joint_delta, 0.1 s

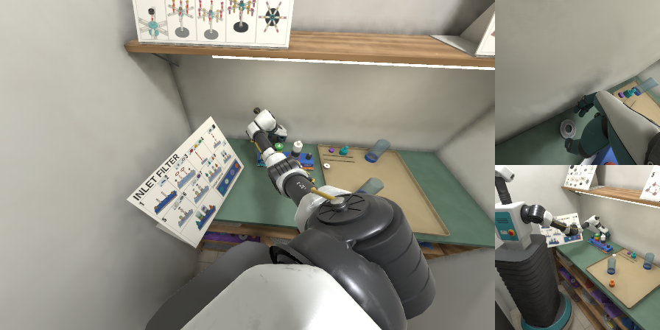R joints 39 27 44 -16 -76 88, 504 -600 42, 9 -2 -100, -16 -99 0, 50, tips 15 14 124, 24 79 125, 7 79 125, -10 41 66, -22 39 59. Torso joints 392. Base. Head -38 50. Camera 59 -53 669, 49 -39 -78, -62 -79 1

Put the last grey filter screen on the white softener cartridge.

R513492447487540508501t500500500i500500500r500500500l500500500 B500500500
